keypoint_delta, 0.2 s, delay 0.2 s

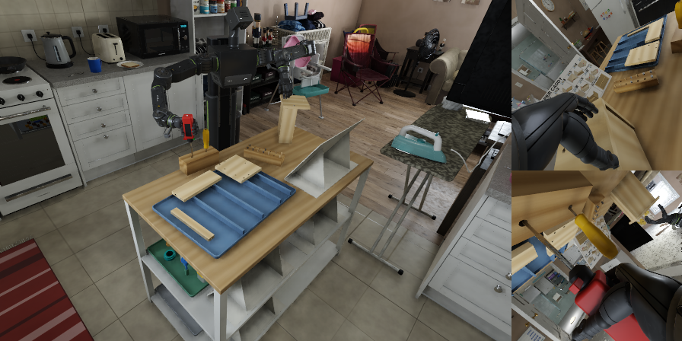R -239 634 1176, 45 0 -89, 89 1 45, 34, tips 14 -6 105, 19 43 100, 4 40 101, -13 41 100, -23 47 89. L 193 581 1609, 0 100 -1, -29 1 96, 70, tips 13 2 104, 18 -80 105, 4 -81 105, -11 -81 102, -24 -82 89. Base. Camera 1646, 4 57 82, 100 -7 0

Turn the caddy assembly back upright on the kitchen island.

R500470500514500507488499494t498531502i498488494m501492494r504490494l503494497 L501500500500501495497501504t501501500i500500500m500500500r500499500l500500500 B500500500
